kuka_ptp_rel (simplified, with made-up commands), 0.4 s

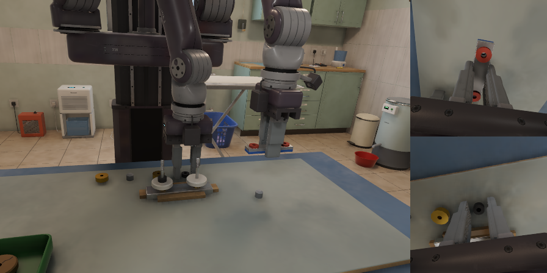R joints -35 50 33 74 -1 23 35, 406 48 23, -1 -1 -100, -1 100 -1, 28. L joints 1 28 56 60 0 36 -90, 487 198 103, 0 0 -100, 100 1 0, 19. Torso joints 837. Base. Camera 952 -72 308, -90 26 -34, 26 96 6

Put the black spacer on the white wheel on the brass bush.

R: PTP_REL {A1 -0.03, A2 -0.06, A3 -0.02, A4 0.05, A5 -0.03, A6 0.13, A7 0.06}
R: GRIP(0.0)
L: GRIP(0.0)
